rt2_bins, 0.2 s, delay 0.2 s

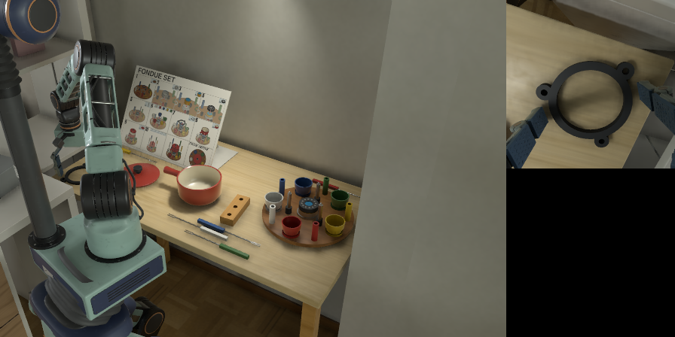R 214 520 13, 0 0 -100, -71 70 0, 124. Base. Camera -423 -888 997, 61 57 -56, 69 -72 1

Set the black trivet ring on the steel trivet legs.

0 128 128 128 129 128 128 75 128 128 128
